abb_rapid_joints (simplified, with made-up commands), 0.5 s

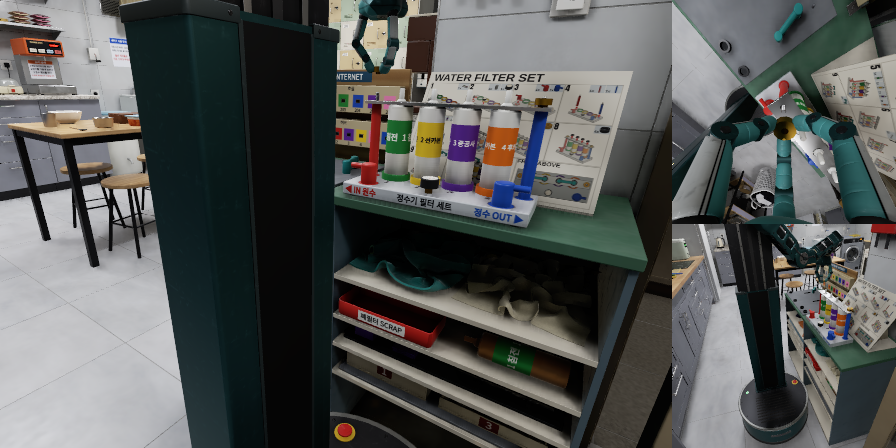R joints -112 36 73 42 -107 100, -168 422 1027, 0 0 -100, 90 44 0, 20, tips 0 -19 152, 17 10 151, -14 8 152. Torso joints 824. Base. Camera 241 -335 983, -53 78 -35, 82 57 2
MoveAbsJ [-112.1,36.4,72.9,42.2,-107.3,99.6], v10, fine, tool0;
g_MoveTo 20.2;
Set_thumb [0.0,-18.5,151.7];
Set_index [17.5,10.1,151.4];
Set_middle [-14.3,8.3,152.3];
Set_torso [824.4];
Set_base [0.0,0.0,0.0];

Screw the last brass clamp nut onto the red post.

MoveAbsJ [-112.1,36.2,72.3,42.1,-106.8,99.0], v10, fine, tool0;
g_MoveTo 4.7;
Set_thumb [1.0,-4.5,144.9];
Set_index [-3.5,-3.9,138.4];
Set_middle [5.7,2.3,142.3];
